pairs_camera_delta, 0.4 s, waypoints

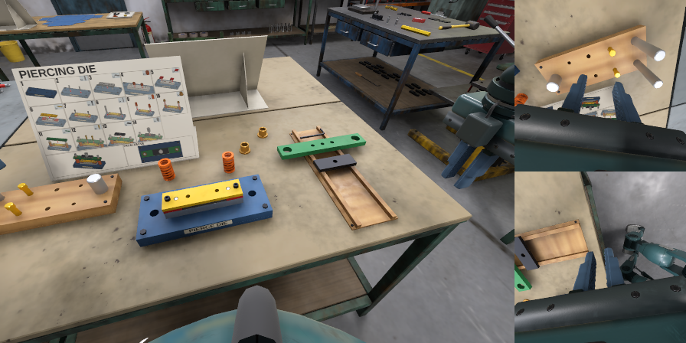R 331 7 385, 1 74 68, 26 65 -71, 15. L -518 -20 442, -11 65 75, -96 -27 9, 40. Base. Head 0 43. Camera 481, 0 -73 -68

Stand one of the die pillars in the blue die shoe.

R: position x=+0 y=+0 z=+0 | L: position x=-80 y=-12 z=+24 rotation rx=+8.5 ry=-26.4 rz=-27.4 | base forward=+0 left=+0 turn_left=+0.0
